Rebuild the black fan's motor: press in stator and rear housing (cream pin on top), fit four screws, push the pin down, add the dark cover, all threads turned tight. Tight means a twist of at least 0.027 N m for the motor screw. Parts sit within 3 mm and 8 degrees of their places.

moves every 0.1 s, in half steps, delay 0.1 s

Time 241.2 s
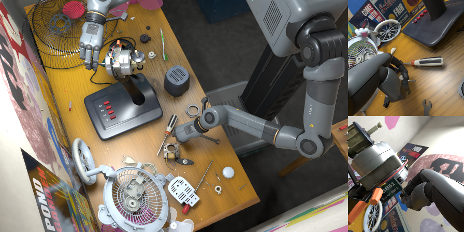C568 R445750392484580442496441420000t516541622i524550624m506551623r486543556e516742493 L526837361500600500596500529000t517462607i524449609m506455565r487458558e623753330

R499488486497480498500 L497450501493520503500
R501488487497480498500 L495450504488538504500
R501488487496480500500t505529485 L491450506482554506500
R501488487497480501500 L491452506480562509500
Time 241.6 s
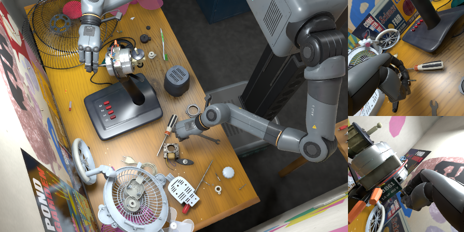C568 R446750389494579439507439421000t516541622i524550624m506551623r486543556e514739485 L525827362497600494599504509000t517462607i524449609m506455565r487458558e622745323

R502488489497480501500 L491450506478564513500e486442461
R502488489496482500500t506528486 L491450506477562514500e485438463
R500488493498488499500 L488446504479562515500
L488444504479562515500
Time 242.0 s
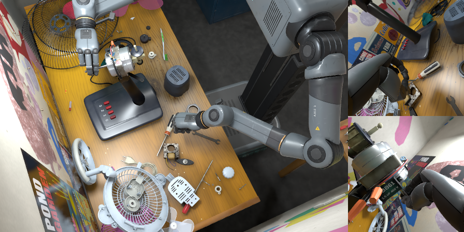C568 R446750387503577436517437424000t517541622i524550624m506551623r486543556e512734478 L522816363482597482592510462000t517462607i524449609m506455565r487458558e619732316

R500488500 L489440503478562517500
R500488500499500502500 L487438502479562520500
L486438501478562521500
L486438501478560524500
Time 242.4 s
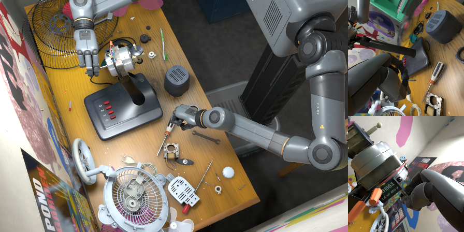C568 R446750386503577437518437424000t517541622i524550624m506551623r486543556e511733477 L518803363459589481563512423000t517462607i524449609m506455565r487458558e617719311

L484436500478558524500
L484436500477558526500
L482436499479558527500
L484436500479558527500
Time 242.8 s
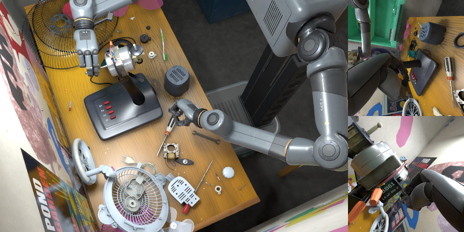C568 R446750386503577437518437424000t517541622i524550624m506551623r486543556e511733477 L514789364436576490522505402000t517462607i524449609m506455565r487458558e615708309

L481434500478558529500
L479434499477556530500
Rt505528485 L479436499478556533500
L478436501479556534500
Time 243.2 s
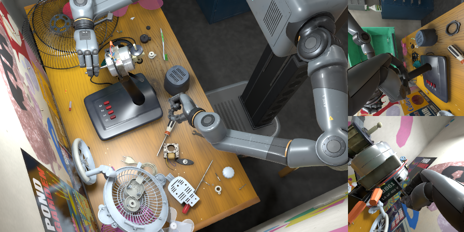C568 R446750386503577437518437424000t517541622i524550624m506551623r486543556e511733477 L509774364421560510479489403000t517462607i524449609m506455565r487458558e613704309

L477438503479554534500
Rt505528486 L475438503479554534500
R499488502 L475438503479554534500
L474440505479554534500
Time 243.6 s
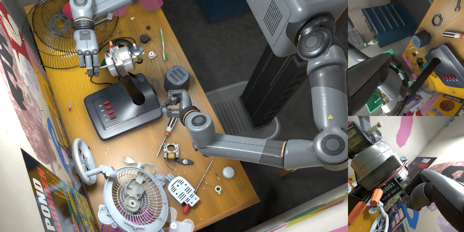C568 R447750386503577437518437424000t517541622i524550624m506551623r486543556e511733477 L503761365417542536448465422000t517462607i524449609m506455565r487458558e608703309

L473444507480554537500
L471446508480554537500
L472450511480552537500
L471454513477552538500
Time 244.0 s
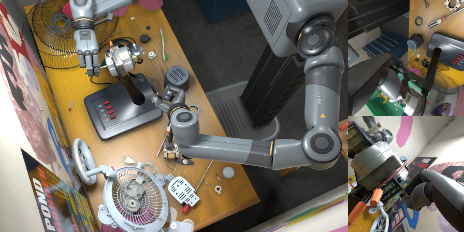C568 R447750386503577437518437424000t517541622i524550624m506551623r486543556e511733477 L497748368428528563435440453000t517462607i524449609m506455565r487458558e598704310

L469460516477552538500
L469464521477550538500
L470472526476550539500
L471480529474550538500
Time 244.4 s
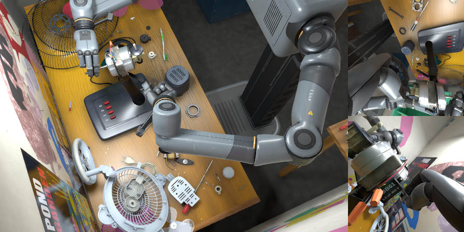C568 R447750386503577437518437424000t517541622i524550624m506551623r486543556e511733477 L491740372450522584445417489000t517462607i524449609m506455565r487458558e586704314

L472492534476544535500
L473502540481534528500
L477508542488518516500
L482508538
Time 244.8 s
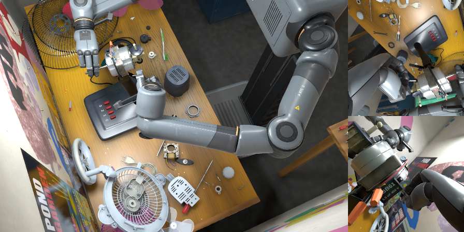C568 R447750386503577437518437424000t517541622i524550624m506551623r486543556e511733477 L485739380471526592466407516000t517462607i524449609m506455565r487458558e576704318

L491504523
L499500509500500500500
hold
hold
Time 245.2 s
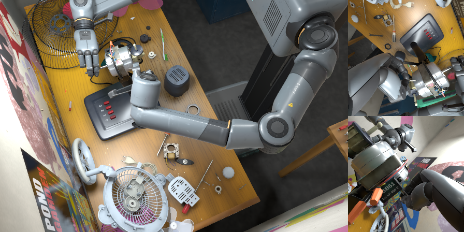C568 R447750386503577437518437424000t517541622i524550624m506551623r486543556e511733477 L484740384472527592467407517000t517462607i524449609m506455565r487458558e574705320

L499502506
L494504513
L493504519
L493504519
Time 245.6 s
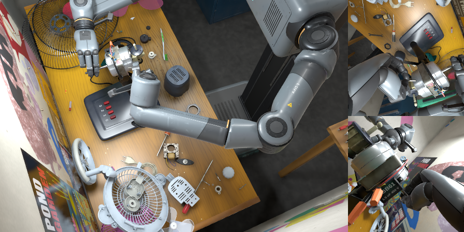C568 R447750386503577437518437424000t517541622i524550624m506551623r486543556e511733477 L483741386472527592467407517000t517462607i524449609m506455565r487458558e572705320

L494502513e492494505
L496500507
L497498505
L500500504
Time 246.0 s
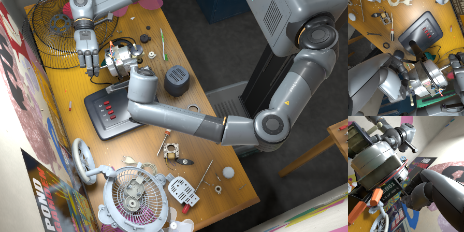C568 R447750386503577437518437424000t517541622i524550624m506551623r486543556e511733477 L481742388472527592467407517000t517462607i524449609m506455565r487458558e571704321

hold
hold
Rt504529486m500491495 L494500506500498500500
L490500505500496500500
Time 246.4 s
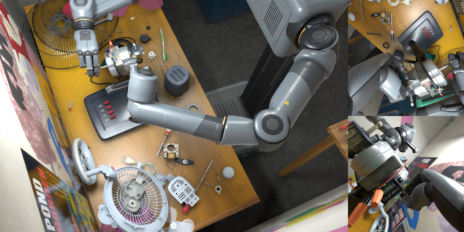C568 R447750386503577437518437424000t517541622i524550624m506551623r486543556e511733477 L481742388472527592467407517000t517462607i524449609m506455565r487458558e571704322

L490498505
Ri499486494 L492496505
L493496503
L495498501501500498500
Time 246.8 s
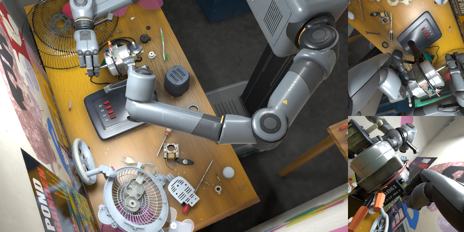C568 R447750386503577437518437424000t516542622i524550624m506551624r486543556e511733477 L479741389470527592467407516000t517461607i524449609m506455565r487458558e569704323

Rt506528485 L496496500502498492500
L496494502504496486500
L498492503506492478500
L499490506509490470500
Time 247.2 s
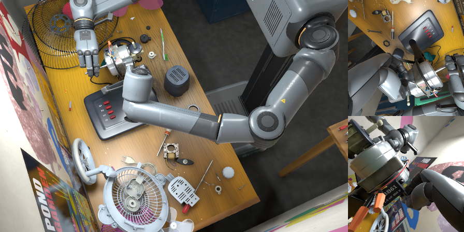C568 R447750386503577437518437424000t516542622i524550625m506551624r486543556e511733477 L478741389470527592460410514000t516461607i524449609m506455565r487458558e567704324

L500488504509490466500
Ri499484493m500490495 L499488506509490466500
Rm500489493 L498490503509492470500
Rm500489493 L501492503507494476500
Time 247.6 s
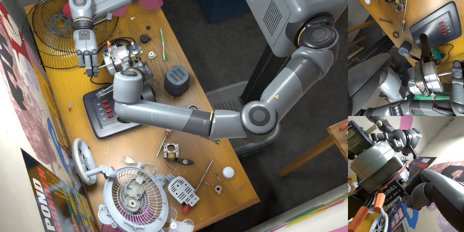C568 R446750386503577436518437424000t516542622i524551625m506550623r486543556e511733477 L478739389470529591438422504000t516461607i524449609m506455565r487458558e562704328

Rt505528486 L502494501503496488500
L502496501
hold
hold
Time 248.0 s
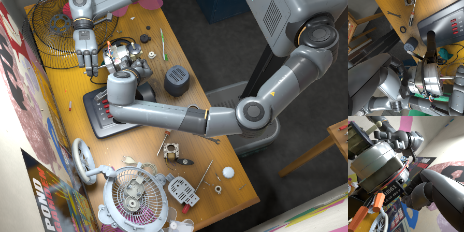C568 R446750386503577436518437424000t516542622i524550625m506550623r486543556e511733477 L477738390471529591432427501000t516461607i524449609m506455565r487458558e561704330

hold
Rt506529485
L504498500
L508498502
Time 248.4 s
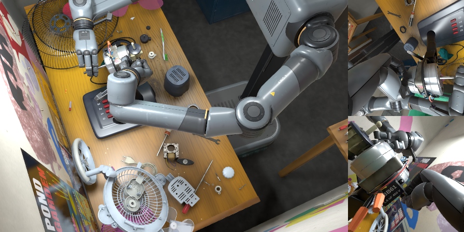C568 R446750386503577436518437424000t516542622i524550625m506549623r486543556e511733477 L477738390471529591432427501000t516461607i524449609m506455565r487458558e561704329

L511500502
R501494503 L511500502
R501496503 L511496502
R501498503 L508494498
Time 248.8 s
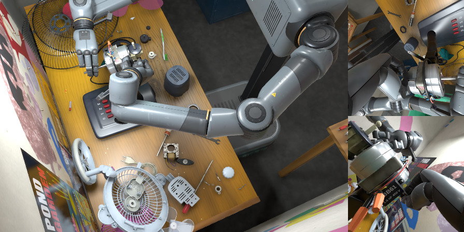C568 R446750386503577436518437425000t516542622i524550625m506550623r486543556e511733477 L479738390470529591432427501000t517461607i524449609m506455565r487458558e562705328

R501500503 L507494497
R501500503 L505496499
R502500501t506528486i499484493
hold
